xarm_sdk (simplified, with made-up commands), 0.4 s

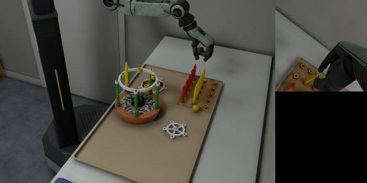R 540 -471 175, 0 1 -100, 71 -70 -1, 9, tips 19 36 148, 21 76 150, 8 52 89, -13 48 80. Base. Camera -198 -1506 907, 29 74 -60, 93 -37 0
arm.set_servo_cartesian([539.9, -470.6, 175.3, -179.6, -0.2, 45.5])
arm.set_gripper_position(63)
arm.move_thumb(19.2, 36.5, 148.4)
arm.move_index(21.2, 75.7, 150.1)
arm.move_middle(8.2, 52.5, 89.2)
arm.move_ring(-13.4, 48.2, 79.8)
base.move(0.0, 0.0, 0.0)

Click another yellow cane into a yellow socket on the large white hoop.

arm.set_servo_cartesian([548.5, -494.6, 154.3, -180.2, 0.1, 43.5])
arm.set_gripper_position(64)
arm.move_thumb(19.2, 36.0, 148.6)
arm.move_index(21.3, 76.0, 150.6)
arm.move_middle(8.1, 52.5, 88.8)
arm.move_ring(-13.4, 48.2, 79.9)
